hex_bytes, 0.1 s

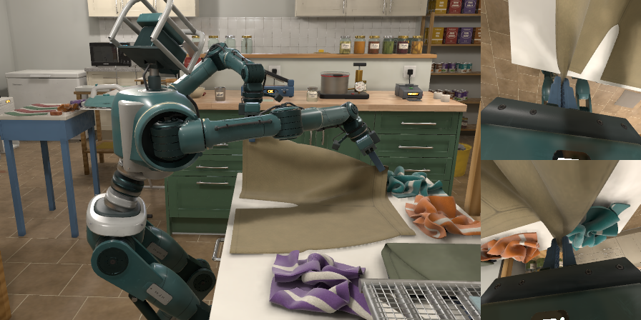R 452 418 1355, 56 82 -9, 15 1 99, 8. L 39 333 1403, -1 100 0, -4 0 -100, 3. Base. Camera 1312, 0 28 96, 100 0 0

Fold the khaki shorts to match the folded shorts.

800800800800800800F58800800800800800800FFF7DB79F80C
